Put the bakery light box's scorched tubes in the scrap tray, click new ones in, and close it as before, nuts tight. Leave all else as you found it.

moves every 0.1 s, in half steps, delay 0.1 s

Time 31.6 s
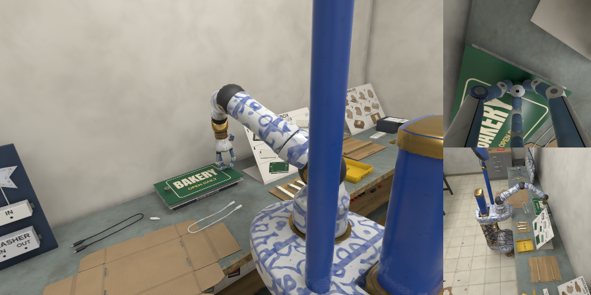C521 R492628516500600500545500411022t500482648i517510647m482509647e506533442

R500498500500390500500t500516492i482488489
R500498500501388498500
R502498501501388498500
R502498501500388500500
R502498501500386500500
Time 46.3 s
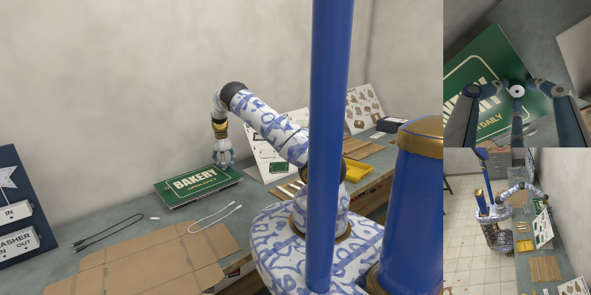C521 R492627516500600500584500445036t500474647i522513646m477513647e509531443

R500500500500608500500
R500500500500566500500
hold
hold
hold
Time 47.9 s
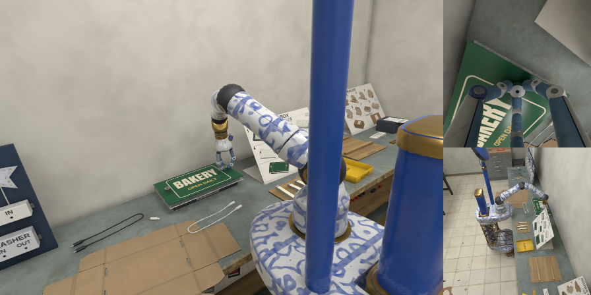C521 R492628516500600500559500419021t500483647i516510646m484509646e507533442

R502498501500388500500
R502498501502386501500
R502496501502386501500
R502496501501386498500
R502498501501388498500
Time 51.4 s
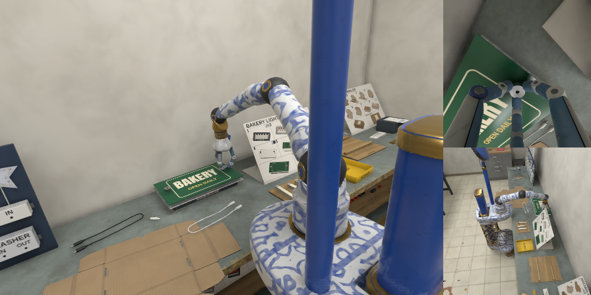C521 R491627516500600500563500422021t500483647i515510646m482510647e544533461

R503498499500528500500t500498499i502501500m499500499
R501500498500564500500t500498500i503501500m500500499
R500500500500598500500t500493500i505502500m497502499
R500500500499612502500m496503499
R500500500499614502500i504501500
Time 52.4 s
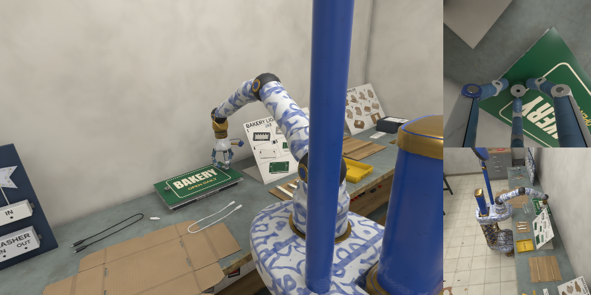C521 R492627516500600500430500429036t500474647i522513646m477514646e536529456

R500500500500614500500
R500500500500616500500
R501500498499616502500
R499498497499614502500
R500498500500614500500
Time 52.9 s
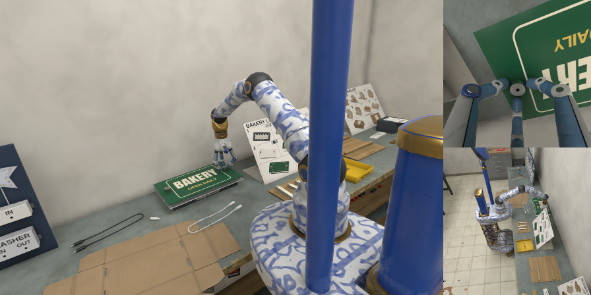C521 R492627516500600500409500541036t500474647i523513646m477514646e529527453

R500500500500616500500
R500500500500616500500
R500500500500614500500
R500500500499614502500
R500500500501616503500
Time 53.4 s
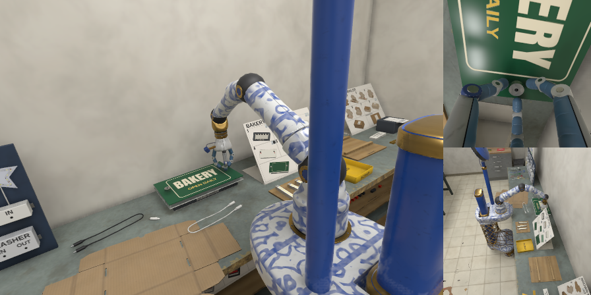C521 R492627516500600500494500600036t500474647i523513646m477514646e522527449

R501500498500616500500
R501500498500614500500
R500500500500614500500
R500500500500616500500
R498500499500616500500
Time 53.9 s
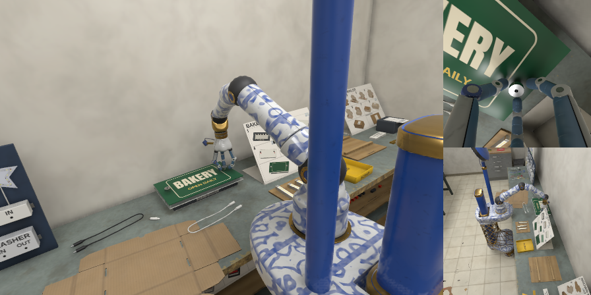C521 R492627516500600500587500550036t500474647i523513646m477514646e515529446

R500498500500616500500
R500500500500614500500
R501500498500614500500
R501500498500616500500
R500500500500616500500
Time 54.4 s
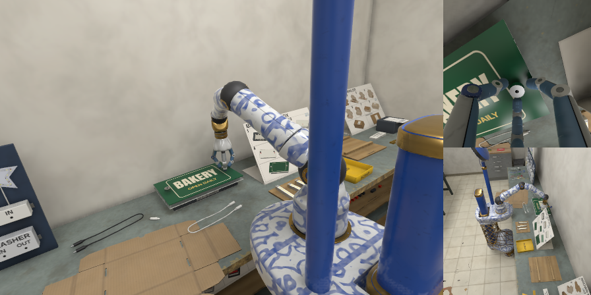C521 R492627516500600500589500455036t500474647i523513646m477514646e509531443

R500500500500606500500
R500500500500566500500
hold
R500500500
R500500500500500500500
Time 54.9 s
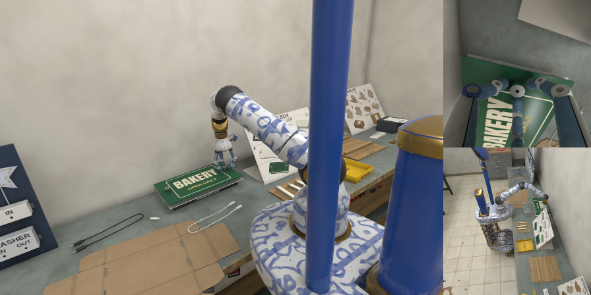C521 R492627516500600500525500403036t500474647i523513646m477514646e505534441

hold
Rt500503500i498499500m502498500
Rt500505500i496498500m504497500
R500500500500498500500t500505500i496498500
Rt500505500i496497500m504498500
R500500500500498500500t500505500i496497500m504498500
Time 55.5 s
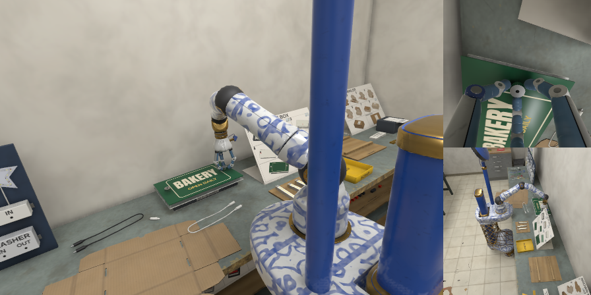C521 R492627516500600500525500403028t500479647i520512646m480511647e505534441

R501500498500494500500t500505500i496497500m504498500
R501500498500490500500t500503499i497498499m503498499
R500500500500476500500t500508495i490494494m511494494
R500500500500456500500t500514492i484490490m518491490
R500500500500426500500t500515492i482489489m519490489
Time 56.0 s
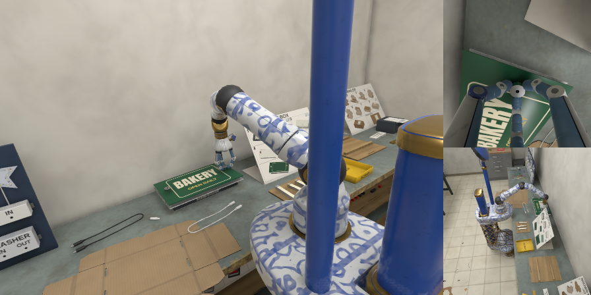C521 R492627516500600500540500408022t500482646i516510646m483509646e505533442

R500498500500400500500i483489490m519491490
R500498500500390500500
R502498501502388501500m519492490
R502496501502386501500
R502496501501386498500
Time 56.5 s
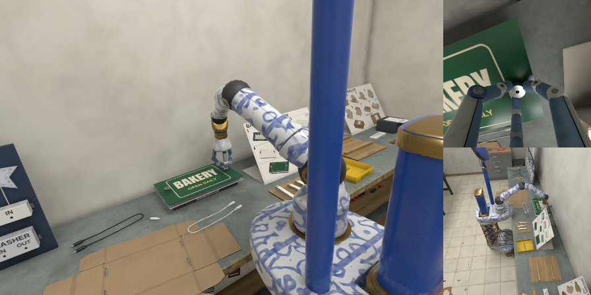C521 R491627516500600500598500480021t500483646i516510646m483508646e510531444

R502498501501388498500
R502496501500388500500
R502496501500386500500
R502496501500386500500i485488491m519493490
R504496502500388500500
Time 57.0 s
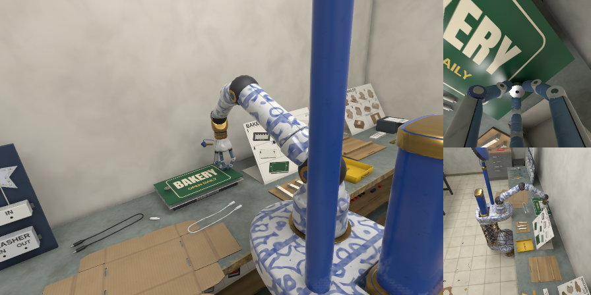C521 R491627515500600500563500577021t500482646i515510646m483508646e517528447

R503496504500388500500
R501496503501386498500
R501496503501386498500
R501496503500386500500
R501496503500388500500
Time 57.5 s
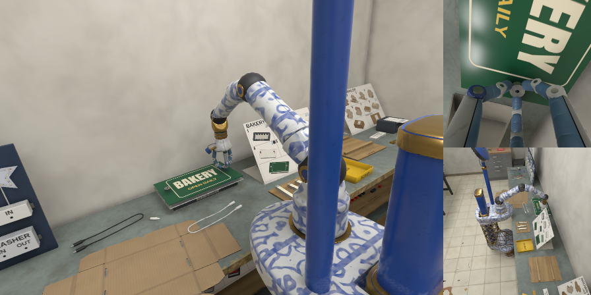C521 R492627515501600500472500596021t500482646i517509646m484509646e523527450

R501496503500388500500
R501496503500386500500
R501494503500386500500
R501494503501388498500i482490490m517492490
R501494503501388498500
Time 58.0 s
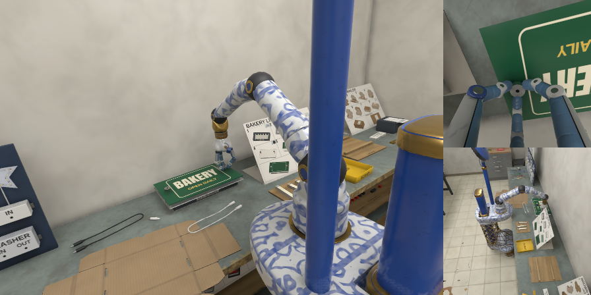C521 R492627515500600500400500510021t500482646i517509646m484509646e531527454

R501492503500386500500
R501492503500388500500
R500492500501388498500
R502492501501386498500
R502494501500386500500t500513494i482487489m518491490
